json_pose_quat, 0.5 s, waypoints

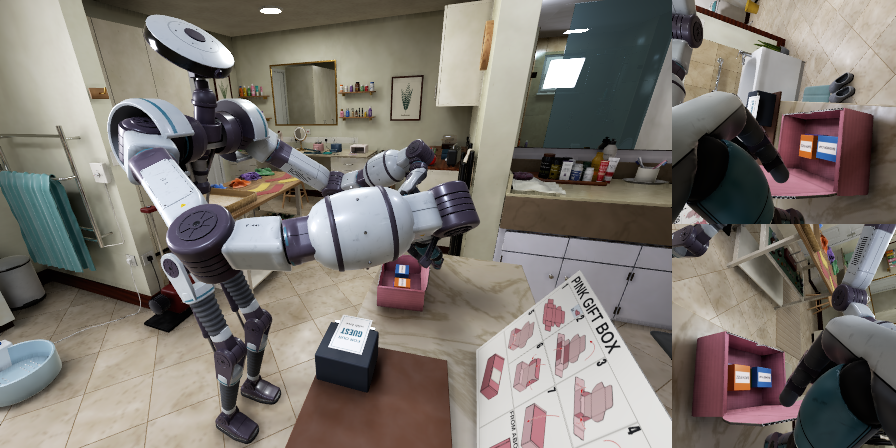R 799 -107 206, 31 50 -81, -84 54 1, 17, tips 21 32 153, 23 84 155, 9 54 93. L 741 217 198, 49 -31 -82, 55 84 1, 17, tips 21 -32 153, 23 -84 155, 9 -54 93. Base. Camera 834 -812 585, -34 86 -38, 93 36 -3
{"right": {"position": [0.799, -0.107, 0.206], "rotation": [0.267, -0.457, 0.835, 0.151], "gripper": 0.017, "thumb": [0.021, 0.032, 0.153], "index": [0.023, 0.084, 0.155], "middle": [0.009, 0.054, 0.093]}, "left": {"position": [0.741, 0.217, 0.198], "rotation": [0.290, 0.273, 0.913, -0.081], "gripper": 0.017, "thumb": [0.021, -0.032, 0.153], "index": [0.023, -0.084, 0.155], "middle": [0.009, -0.054, 0.093]}, "base": [0.000, 0.000, 0.000]}

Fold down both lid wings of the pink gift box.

{"right": {"position": [0.797, -0.083, 0.163], "rotation": [0.269, -0.449, 0.840, 0.144], "thumb": [0.022, 0.032, 0.153], "index": [0.023, 0.085, 0.155]}, "left": {"position": [0.751, 0.190, 0.158], "rotation": [0.294, 0.264, 0.916, -0.078], "thumb": [0.022, -0.031, 0.153], "index": [0.023, -0.083, 0.155]}, "base": [0.000, 0.000, -0.001]}
